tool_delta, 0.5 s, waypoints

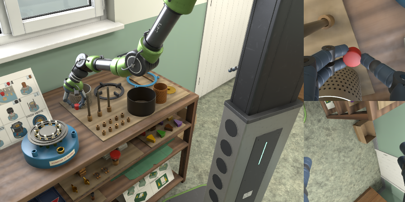R 452 683 1170, -26 84 48, -41 -55 73, 126, tips 0 -75 146, 12 74 147, -12 74 147. L -349 818 1131, -1 100 0, -95 -1 -33, 16, tips 0 16 144, 12 -17 146, -12 -18 146. Base. Camera 909, 2 57 82, 100 -3 0

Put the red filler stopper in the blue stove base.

R500500500i500500500m500500500 L586562430500501483485t500476488i500520492m500522490 B500500500
